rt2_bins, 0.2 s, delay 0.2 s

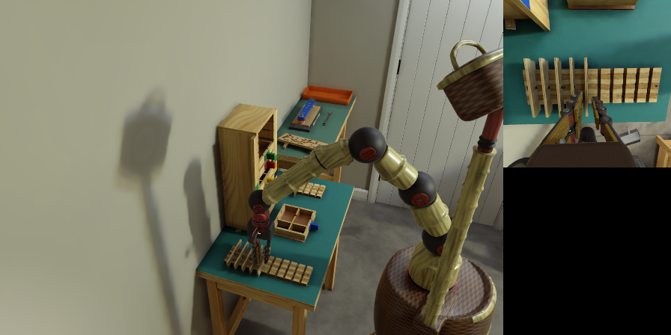R 573 297 69, -1 -1 -100, -95 -31 1, 19. Base. Camera -132 1192 1268, 53 -64 -56, -78 -62 -3

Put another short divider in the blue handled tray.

0 128 128 128 128 128 128 218 128 128 128
